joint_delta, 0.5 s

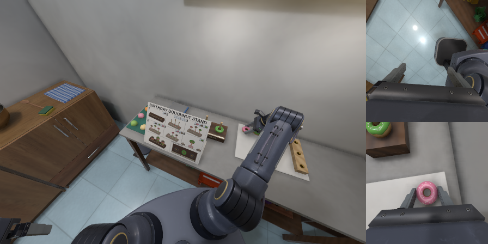R joints 49 54 -18 52 34 71 58, 445 -608 829, 32 38 -87, 76 -65 0, 55. L joints -13 -43 -27 121 -38 94 -12, 141 400 1086, 0 0 -100, 0 -100 0, 110. Torso joints 519. Base. Camera 46 -22 1530, 63 -17 -75, -26 -96 0

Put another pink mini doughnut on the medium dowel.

R481445492517488532524499 B500500500
